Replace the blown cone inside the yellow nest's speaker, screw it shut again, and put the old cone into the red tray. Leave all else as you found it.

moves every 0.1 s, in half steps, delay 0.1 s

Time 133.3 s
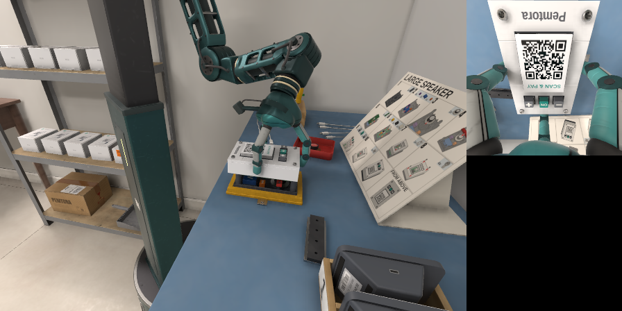C529 R524571377500600500569500572115t500433653i557533653m445532653e487524432

R508522519i478485499
R503516505i478485499
Ri478485499
R500500500i478485499
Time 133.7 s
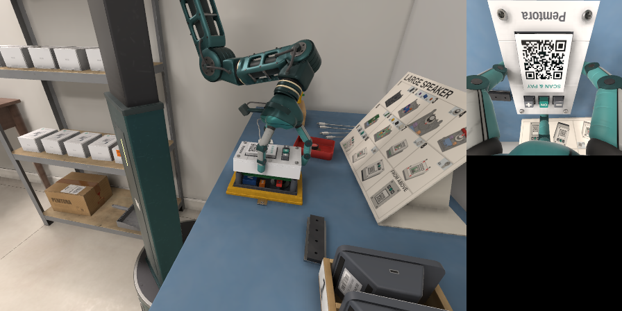C529 R527574383500600499569500572115t500433653i557533653m445532653e487525435

Ri478485499
Ri478485499
Ri478485499m520487499
Ri478485499m520487499
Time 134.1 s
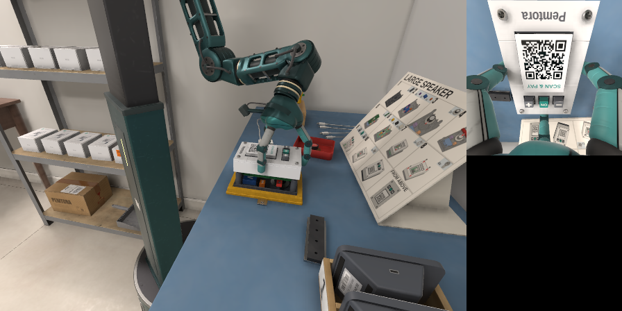C529 R527574383500600500569500572115t500433653i557533653m445532653e487525435

Ri478485499m520487499
Ri478484499m520487499
R500504500500498500500i478484499m520487499
R498508499500498503500i478484499m520487499
R498510499i478484499m520487499
R501512498i478484499m520487499
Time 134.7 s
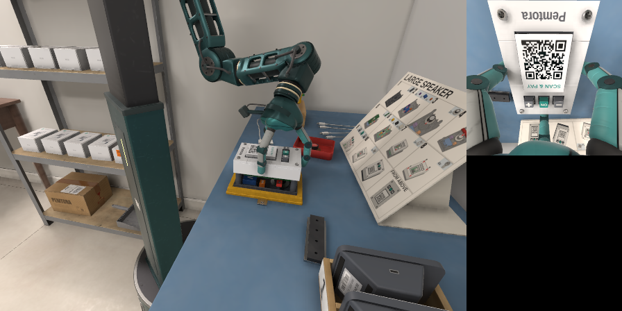C529 R527575383499600500568500573115t500433653i557533653m445532653e487525435

R500516500i478484499m520487499
R499518502i478484499m520487499
R500518500i478484499m520487499
R500516500i479484499m520487499
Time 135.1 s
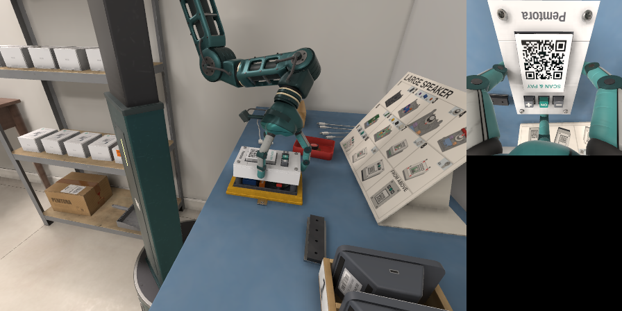C529 R527579382499600500569501573115t500433653i557533653m445532653e487524435

R500510500i479484499m520487499
R500508500i479484499m520487499
R500508500i479484499m520487499
R500510500i479483499m520487499
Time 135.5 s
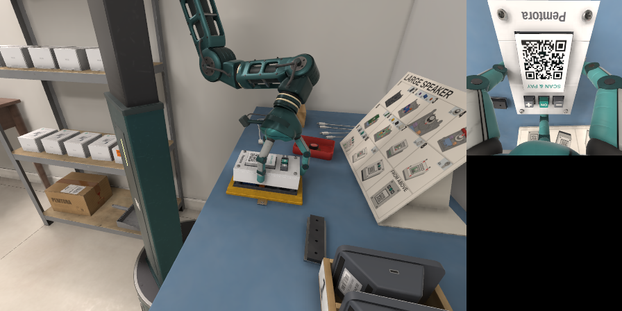C529 R527582382499600500568501573115t500433653i557533653m445532653e487525435

R500508500i479483499m520487499
R500506500i479483499m520487499
R502502501i479483499m520487499
R502500504i479483499m520487499
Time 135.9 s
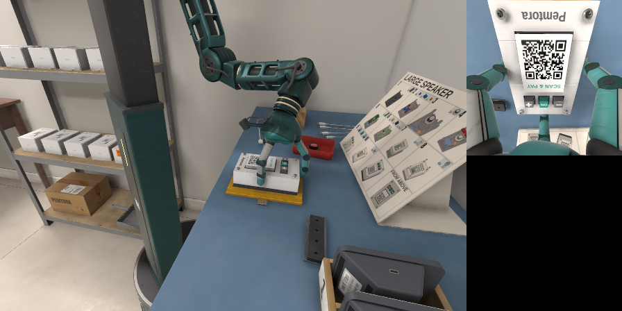C529 R527584382499600500569501573115t500433653i557533653m445532653e487524435

R499500504i479483499m520487499
R496500502i479483499m520487499
R494500498i479483499m520486499
R497500495i479483499m520486499
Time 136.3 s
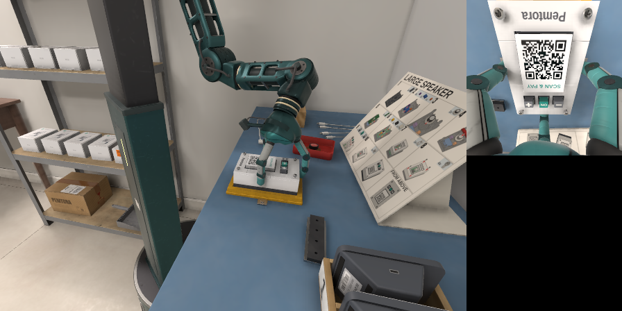C529 R527584383499600500568501573115t500433653i557533653m445532653e487525435

R501500496i479483499m520486499
R505500497i479483499m520486499
R506500499i479482499m520486499
R505500504i479482499m520487499
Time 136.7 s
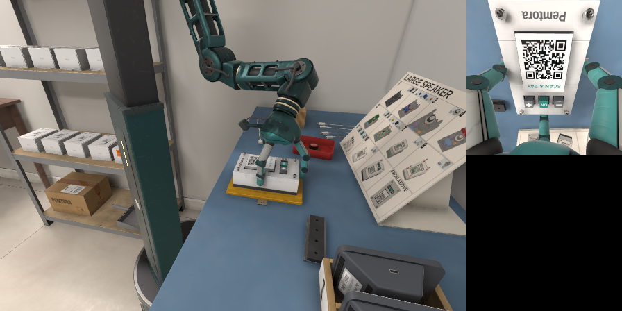C529 R527584382499600500569501573115t500433653i557533653m445532653e487524435

R500500503500500500500i479482499m519487499
R497500500i479482499m519487499
Ri479482500m519487500
Ri479482500m519487500
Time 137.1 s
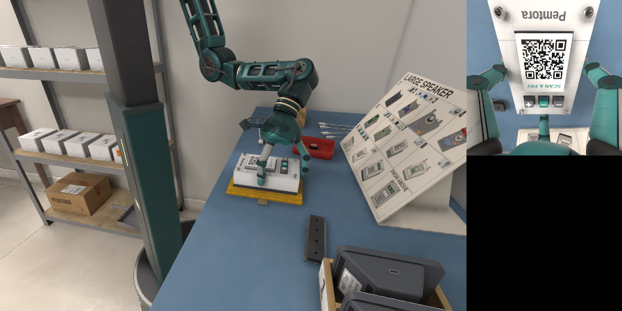C529 R527584383500600500569500573114t500433653i557533653m445532653e487525435

Ri479482499m519487499
Ri479482499m519486499
Rt500512500i484487500m515490500
Rt500504501i495495501m505497501
Rt500499500i501500500m499500500
Rt500499500i501501500m499501500
Rt500499500i501501500m498501500
Rt500498500i501501500m498501500
Rt500495500i505503500m495503500
Rt500495500i506503500m494504500
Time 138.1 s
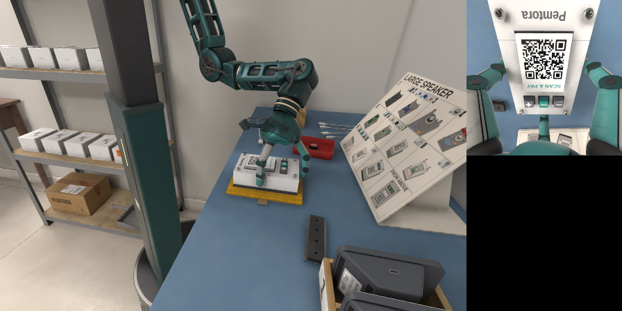C529 R527584383499600500569500573121t500429653i560534653m442533653e487525435

Ri504502500
Rt500499500
hold
Rm499501499
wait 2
R497470500
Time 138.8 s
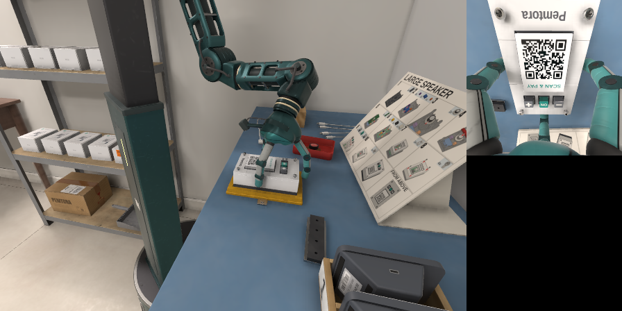C529 R527584383499600500569501573132t500425653i564537653m436537653e487525435

R494444501
R483444505
R474460507
R481478505501500498500
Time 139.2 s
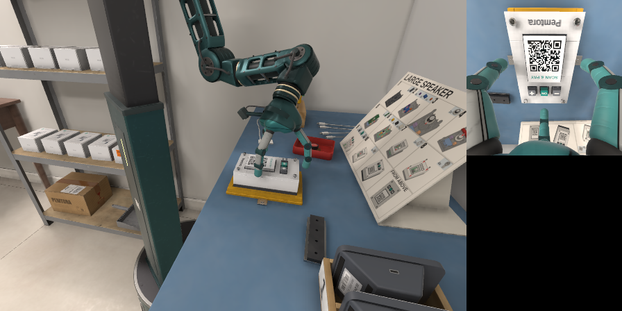C529 R526575383500600500569501573132t500425653i564537653m436537652e486525436

hold
hold
hold
hold
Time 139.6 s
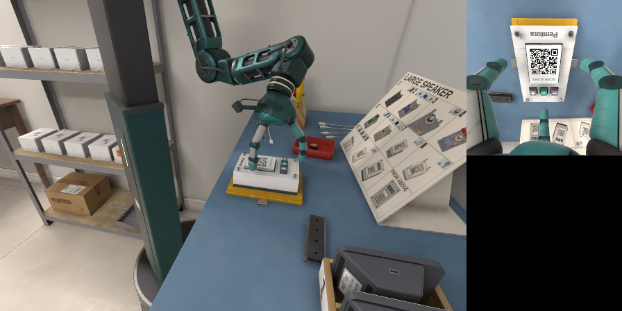C529 R523572383500600500569500573132t500425653i564537653m436537652e484526437

hold
hold
R512492530498488499500t500506500i496498500m505497500
R529482564497474495500t500511500i491495500m510494500
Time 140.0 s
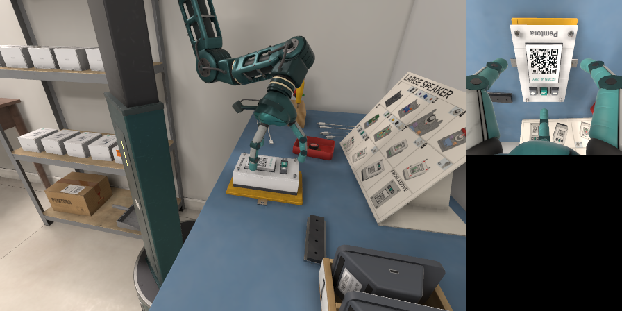C529 R523572384500600500568500573132t500425653i564537653m436537652e484526437

R540476588495464493500t500511500i490494500m511494500
R544470599495460493500t500508500i490494500m511494500
R545468604496458492500t500505500i490494500m511494500
R544468603497458490500t500504500i490494500m511494500
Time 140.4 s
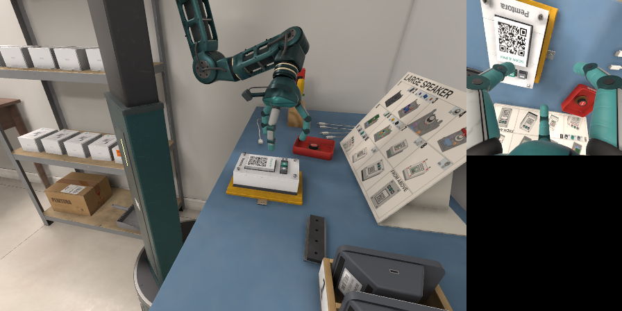C529 R532566403505600497546501589106t500438653i553531653m448530652e480528445

R544468603499458492500t500505500i490494500m510494500
R544468603499456492500t500507500i496498500m504497500
R545470604499458492500t500509500i496498500m503498500
R544470606497458490500t500509500i497498500
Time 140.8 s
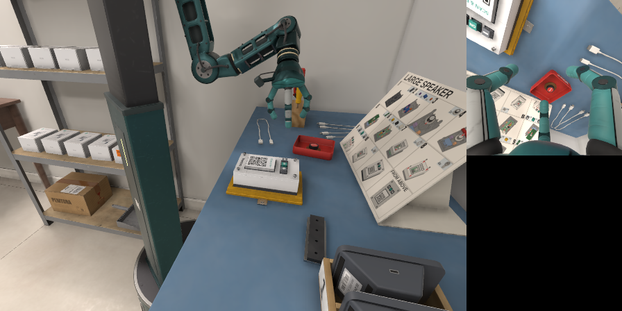C529 R542560425512599497516501599086t500445653i543525653m458524652e478529451

R545468604499460492500t500499500i498499500
R545468604498460493500t500507499i486492498m513492498
R545466604499462494500t500503500i499499500m501500500
R542464605499464494500t500509499i491495499m508495499
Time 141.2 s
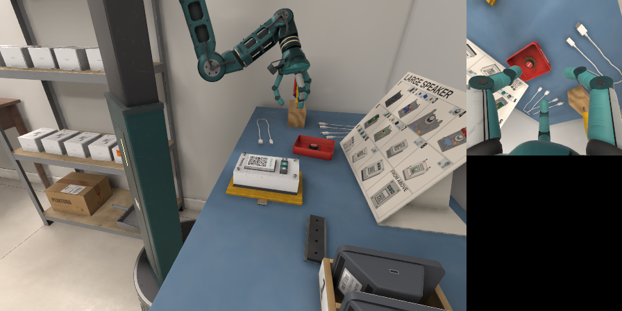C529 R551553447518598498487504599071t500451653i536521652m465520652e480528456

R541464603498464496500t500501500i505503501m494503501
R538462604498464496500
R536460603500466497500
R536458603500468500500
